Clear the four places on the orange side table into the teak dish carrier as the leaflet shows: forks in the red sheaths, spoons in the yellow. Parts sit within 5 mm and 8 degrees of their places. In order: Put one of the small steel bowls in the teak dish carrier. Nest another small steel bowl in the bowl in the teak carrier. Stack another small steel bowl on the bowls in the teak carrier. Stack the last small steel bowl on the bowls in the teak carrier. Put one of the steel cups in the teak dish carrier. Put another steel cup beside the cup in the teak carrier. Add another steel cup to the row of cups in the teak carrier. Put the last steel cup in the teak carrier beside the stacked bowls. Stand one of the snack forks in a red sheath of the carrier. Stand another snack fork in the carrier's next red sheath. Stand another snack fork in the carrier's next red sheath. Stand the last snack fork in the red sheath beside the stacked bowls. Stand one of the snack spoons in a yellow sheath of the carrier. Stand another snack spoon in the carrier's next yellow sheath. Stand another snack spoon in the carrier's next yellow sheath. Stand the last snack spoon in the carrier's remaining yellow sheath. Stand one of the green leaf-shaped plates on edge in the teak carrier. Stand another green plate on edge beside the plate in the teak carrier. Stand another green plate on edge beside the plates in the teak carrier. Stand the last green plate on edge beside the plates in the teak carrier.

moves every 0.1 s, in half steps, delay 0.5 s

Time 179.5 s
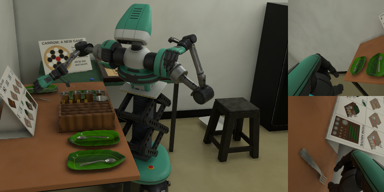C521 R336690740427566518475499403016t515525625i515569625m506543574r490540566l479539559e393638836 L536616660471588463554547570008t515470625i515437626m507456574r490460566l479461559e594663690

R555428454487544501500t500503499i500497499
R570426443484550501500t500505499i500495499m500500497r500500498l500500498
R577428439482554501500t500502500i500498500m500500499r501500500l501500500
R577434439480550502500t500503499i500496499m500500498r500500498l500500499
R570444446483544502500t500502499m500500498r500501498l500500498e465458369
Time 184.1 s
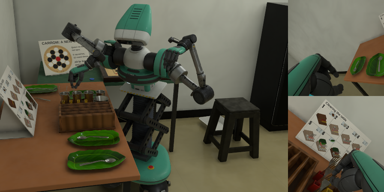C521 R409657685478597495406478475000t515539624i517555626m507543575r490540566l479539560e392594758 L536616660471588463554547570008t515470625i515437626m507456574r490460566l479461559e594663689

Rm500500497l501501498
Rr500501498
Ri501495498l500501499
R501498501
R504494502500502500500
R510492502
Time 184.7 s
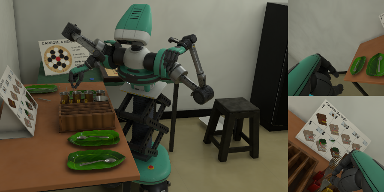C521 R409657685478597495406478475000t515540624i516554626m507543571r490540563l478539557e392594758 L536616660471588463554547570008t515470625i515437626m507456574r490460566l479461559e594663689

R515494502
R518498502e509490495
R517500503
R511502503
R506504503
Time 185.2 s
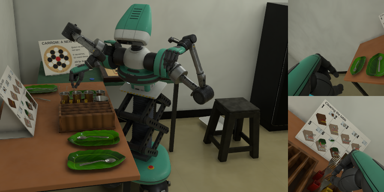C521 R410656685478597495406478475000t515540625i517554626m507543569r490541561l478540555e392593758 L536616660471588463554547570008t515470625i515437626m507456574r490460566l479461559e594663689

R500504500
R493502498
R490502498
R489502497
R490502498
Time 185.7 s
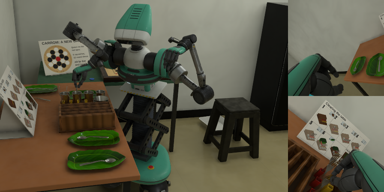C521 R414656685478597495406477475000t515540625i517554626m507543569r490541561l478540555e394592756 L536616660471588463554547570008t515470625i515437626m507456574r490460566l479461559e594663689

hold
Rt502505499m500500499
hold
hold
Rt500502499i500498499
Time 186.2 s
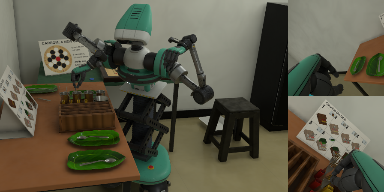C521 R412657685478597495406478476000t515540625i517554626m507543569r490541561l478540555e393592757 L536616660471588463554547570008t515470625i515437626m507456574r490460566l479461559e594663689

Rt499500500i500499500m500500501
Rt500499500i500501500
Rt500498500i500501500
Rt500497500i500502500
Rt500497500i500503500
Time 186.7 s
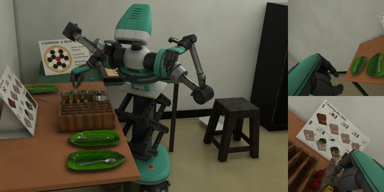C521 R411657685478597495406478475000t515540625i517554626m507543568r490541561l478540555e393593757 L536616660471588463554547570008t515470625i515437626m507456574r490460566l479461559e594663689

Rt500493500i499507500m500500502r500500502l500500501
Ri499506500l500499503
Rm500499503
Rm500500502r500500502l501499503
Rm500500502
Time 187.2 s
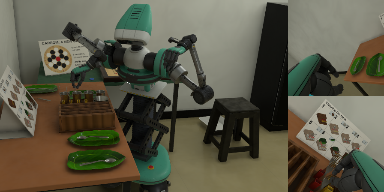C521 R411657685478597495406478475000t515538625i516556626m507543569r490541561l478540555e393593757 L536616660471588463554547570008t515470625i515437626m507456574r490460566l479461559e594663689

Rm499501502r500500502
R500492500
R500478500r500499501
R501466501r500499501
R501464501
R501474501
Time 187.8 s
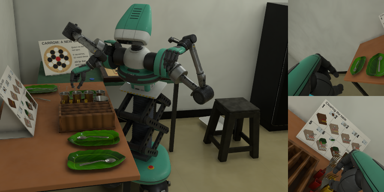C521 R411657685478597495406478475007t515531625i516563626m507543573r490541564l479539559e393593757 L536616660471588463554547570008t515470625i515437626m507456574r490460566l479461559e594663689

R499488501
hold
hold
hold
R494486503506494495500t500497500i499502500
